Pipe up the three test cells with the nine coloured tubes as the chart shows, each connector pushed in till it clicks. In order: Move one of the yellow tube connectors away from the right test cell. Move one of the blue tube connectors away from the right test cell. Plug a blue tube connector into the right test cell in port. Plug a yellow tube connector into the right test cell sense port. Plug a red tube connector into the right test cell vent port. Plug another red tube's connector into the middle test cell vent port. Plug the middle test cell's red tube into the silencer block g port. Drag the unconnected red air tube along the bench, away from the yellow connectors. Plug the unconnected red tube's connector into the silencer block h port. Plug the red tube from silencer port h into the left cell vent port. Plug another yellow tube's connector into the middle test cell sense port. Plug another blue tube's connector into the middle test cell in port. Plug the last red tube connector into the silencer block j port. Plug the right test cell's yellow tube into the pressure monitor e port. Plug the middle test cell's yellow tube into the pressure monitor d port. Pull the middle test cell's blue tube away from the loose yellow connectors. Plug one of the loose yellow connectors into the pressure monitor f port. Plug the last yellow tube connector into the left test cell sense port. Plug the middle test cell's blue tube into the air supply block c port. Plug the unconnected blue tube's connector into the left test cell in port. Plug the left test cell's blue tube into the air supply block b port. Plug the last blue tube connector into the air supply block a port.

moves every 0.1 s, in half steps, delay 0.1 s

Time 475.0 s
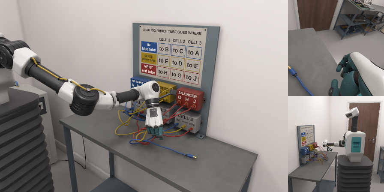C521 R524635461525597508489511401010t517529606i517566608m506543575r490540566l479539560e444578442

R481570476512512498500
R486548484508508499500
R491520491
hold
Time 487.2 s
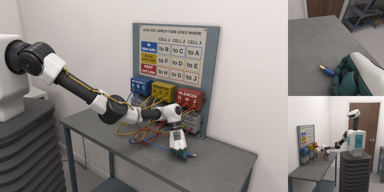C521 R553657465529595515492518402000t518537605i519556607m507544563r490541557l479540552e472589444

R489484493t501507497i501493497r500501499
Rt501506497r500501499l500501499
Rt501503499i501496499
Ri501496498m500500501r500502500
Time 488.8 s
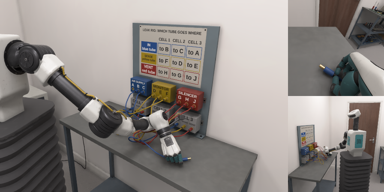C521 R547660456536593506514501401000t518537606i519555607m507545563r490543557l478541552e468592427

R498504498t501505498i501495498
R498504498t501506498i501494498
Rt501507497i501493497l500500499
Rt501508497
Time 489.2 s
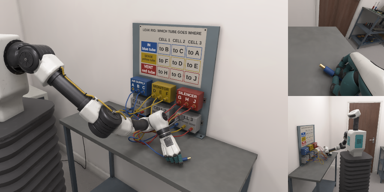C521 R546661456536593506514501401000t518537605i519555607m507545563r490543557l478541551e468592427

Rt500507497i500494497r500499500l501500500
Rt500502499i500500499m500499505r499499502l501498502
Rt500496501i499506500m499499508r500499505l501498505
Rt500493503i499509501m499499506r500498508l501498508
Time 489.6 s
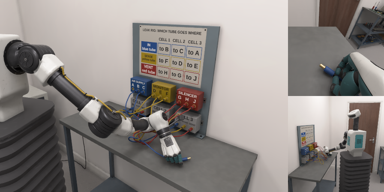C521 R547661456536593506514501401000t518536605i519556606m507544567r490542559l479540553e468592427

Rt500492503i499509501l500499506
Rt499493503i499508502m500500502r500498503
Rt499493502m500500502r500500502l500500501
Ri499504502m500500502r500500501
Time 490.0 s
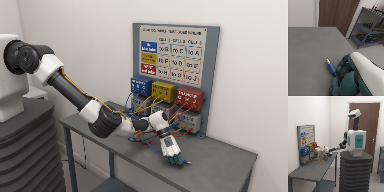C521 R547661456536593506514501401008t518531606i518564607m506544571r490540565l478539559e468592427

Rm500500502r500500501
Rt499500500i499500500m500500502
Rt500505499i501496499m500500499r500500498l500501498
Rt500509497i501492497m500500497r500500497l501500497
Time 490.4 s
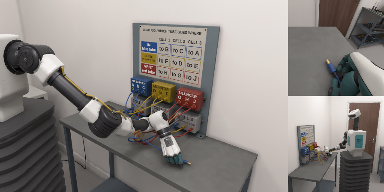C521 R547661456536593506514501401007t518532605i518563606m506544572r490540565l478539558e468592427

Rt500509497i501492497l501501497
Rm500500497r500500497l501501497
Rt499501500i500499500m500500497r500500497
Rt499495503i499503503m500500497l500500498
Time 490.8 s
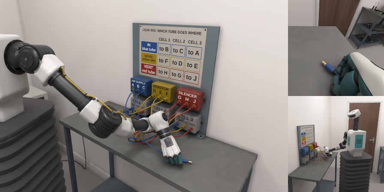C521 R547661456536593506514501401000t518538603i519558604m506544569r490540561l479540555e468592427

Rm500501498r500501498l500501499
Rt499496503m500500501r500501501l500500501
Rm500500504r500500503l500499503
hold
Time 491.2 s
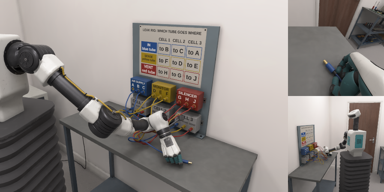C521 R546661456536593506514501401001t518535605i518560606m506544568r490541561l479540555e468592427

Rm500500504r500500503l500499503
hold
R500502502
R502500502498500500500
R502502502
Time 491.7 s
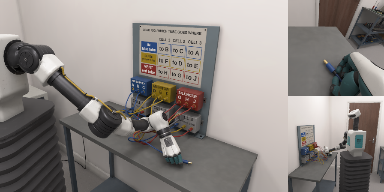C521 R547661456536593505514500401002t518535605i518560607m506543572r490541564l479539558e468592428

R502502502
hold
R500504502
hold
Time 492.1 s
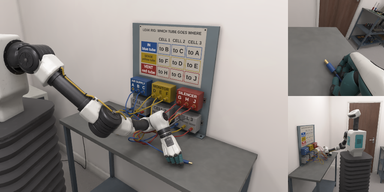C521 R547661456536593505514500401002t517535605i518561607m506543572r490541564l479539558e467593429

hold
Rt500499501i500500501m500500501
Rt500502500i500497500
Rt501505498i501494498m500500497r500500498l500501498
Rt501508497i501492497r500500497l501501497
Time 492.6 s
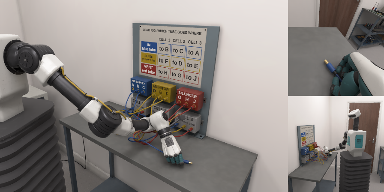C521 R548661456536593505514500401001t518535605i518560607m506543573r490541564l479539558e467593429

Ri501493497m500500497
Rt501506498m500500497r499500497l501501498
Rm500500497r499500497l500500498
R496500501t500505498i501495498m500500497l500500498
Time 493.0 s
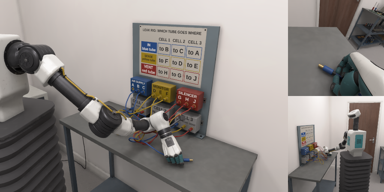C521 R548661456536593505514500401000t518539604i519557605m506543568r490541561l479540555e467593429

Rt500505498i501494498m500500497r500501497l500500498
Rm500500497l500501498
Ri501495498m500500498r500500498l500500499
R500500502t500501500i500499500m500500503r500500502l501500501
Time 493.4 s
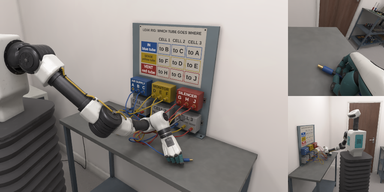C521 R548661456536593505514500401000t518539604i519556606m506543564r490542558l478541552e467593429

R504498501t499494503i499505501m500500506r500500504l501497503
R506498501t499491503i499507502m500500506r500499504l500499506
R506500501t499491503i499507502r500497504l500499505
Rt499491502i499505501m500500502r500498503
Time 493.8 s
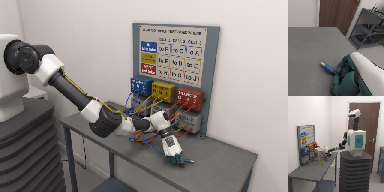C521 R549661456536593505514500401002t518535605i518561607m506543570r490541562l479539557e468593430

Ri499504501m500500502r500500502
Rt499494502i499503501m500500504r500501502l500500501
Rt500496502i500501501r500501502
Rt500501500i500498499m500500501
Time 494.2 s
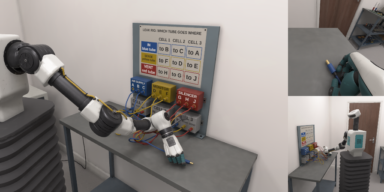C521 R549661456536593505514500401009t517530606i518565607m506543573r490540565l478539559e468593431

Rt500505499i501494498m500500498r500501498l501501498
Rt501509497i502491496m500500497r500500497
Rm500500497l501501497
Rt499497501i499504502m500500502r500500502l500500502
